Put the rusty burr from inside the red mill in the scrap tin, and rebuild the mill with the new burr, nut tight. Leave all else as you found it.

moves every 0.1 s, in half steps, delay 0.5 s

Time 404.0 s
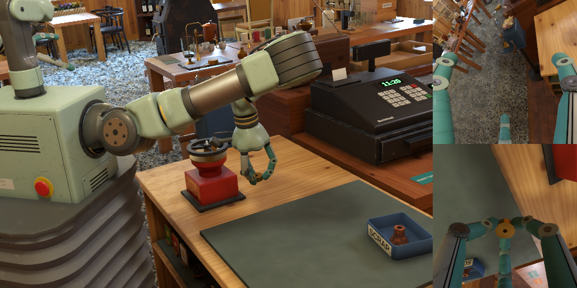C521 R512638551511599509550487586023t500481646i517510646m483510646e531553487 L372570628555550567572511432142t500582647i571459647m429459647e280575603

R410472621482462517500e455464658
R408486621478466518500e466498666
R414504611475472518500e477530660
R426518594478480514500e481544642
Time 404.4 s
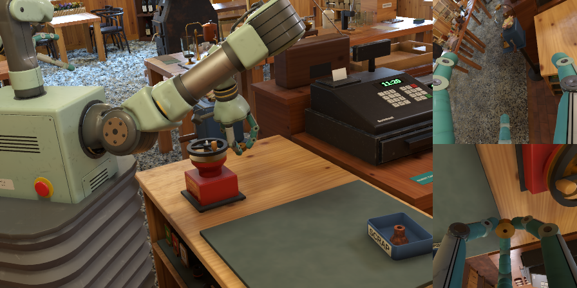C521 R503623564515598516529480594023t500481646i517510646m483510646e524538495 L372570628555550567572511432142t500582647i571459647m429459647e281575603

R448528564485486510500
R469530535
R487522514
R496512502
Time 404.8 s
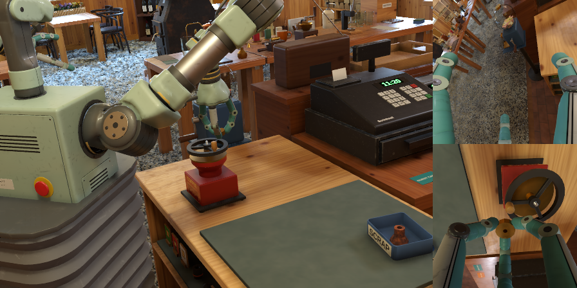C521 R489618582506599508510491599023t500481646i517510646m483510646e517530517 L372570629555550567572511432142t500582647i571459647m429459647e281575603

Ri483491491m517493492
hold
R501500497
Ri484492492
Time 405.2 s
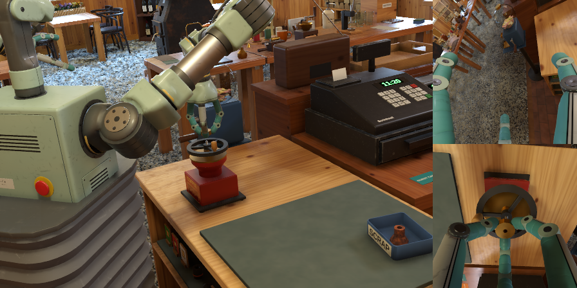C521 R480623592500600500503500600023t500481646i517510646m483510646e514536537 L372570629555550567572511432142t500582647i571459647m429459647e280575603

hold
R501500497
R503504496498500501500
R503506496
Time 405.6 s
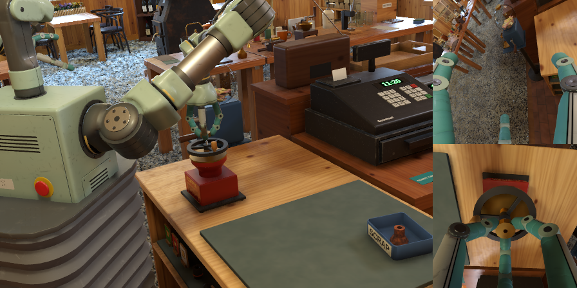C521 R480624593500600500503500600023t500481646i517510646m483511646e514537537 L372570628555550567572511432142t500582647i571459647m429459647e280575603

R503508496
R501508497
R501508497
R501508497
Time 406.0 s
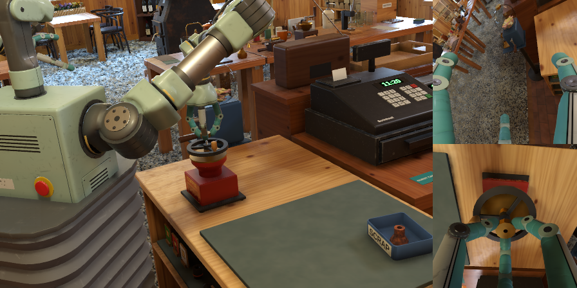C521 R480624593500600500503500600023t500481646i517511646m483511646e514537537 L372570629555550567572511432142t500582647i571459647m429459647e280575603

R501508497
R501508497
R499506498
R499504498
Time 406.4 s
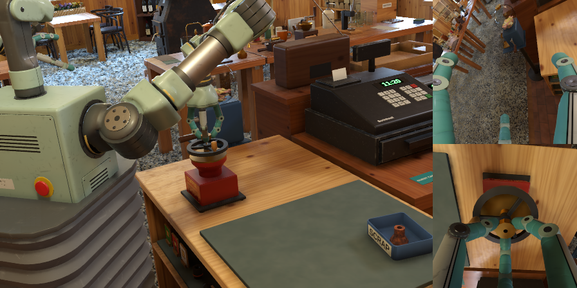C521 R481626592500600499503501600023t500481646i517511646m483511646e515538538 L372570629555550567572511432142t500582647i571459647m429459647e280575603

hold
Ri482492491
hold
hold
